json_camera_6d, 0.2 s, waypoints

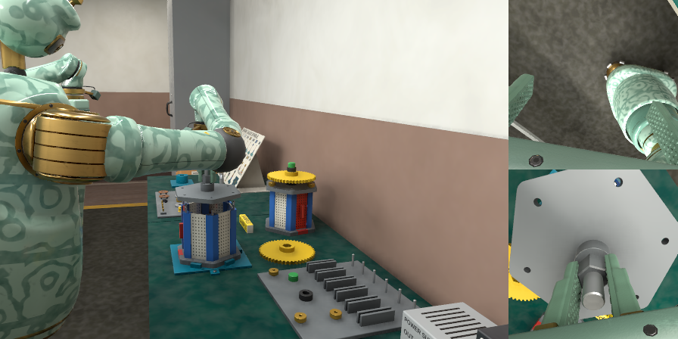R -131 23 1125, -1 98 20, -96 -7 26, 24. L -553 -95 1247, -2 98 20, 75 15 -64, 110. Base. Camera 487, 1 -98 -20
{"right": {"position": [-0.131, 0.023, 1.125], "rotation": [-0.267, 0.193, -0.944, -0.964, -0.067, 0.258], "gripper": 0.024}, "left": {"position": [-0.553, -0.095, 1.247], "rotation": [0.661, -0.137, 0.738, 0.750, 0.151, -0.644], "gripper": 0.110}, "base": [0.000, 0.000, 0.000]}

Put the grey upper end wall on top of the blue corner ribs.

{"right": {"position": [-0.129, 0.033, 1.129], "rotation": [-0.267, 0.193, -0.944, -0.963, -0.068, 0.259], "gripper": 0.000}, "left": {"position": [-0.552, -0.096, 1.246], "rotation": [0.661, -0.140, 0.737, 0.750, 0.144, -0.646], "gripper": 0.110}, "base": [0.000, 0.000, -0.001]}
